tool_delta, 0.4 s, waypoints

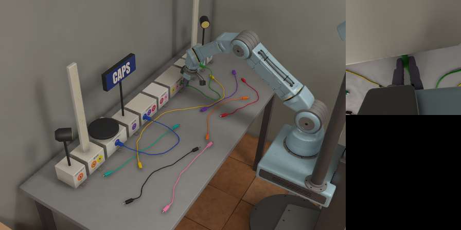R 77 1239 1743, -22 97 13, 53 1 85, 10. Base. Camera 1286, 1 64 77, 100 -1 0

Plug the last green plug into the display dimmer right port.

R507500502500500500490 B500500500
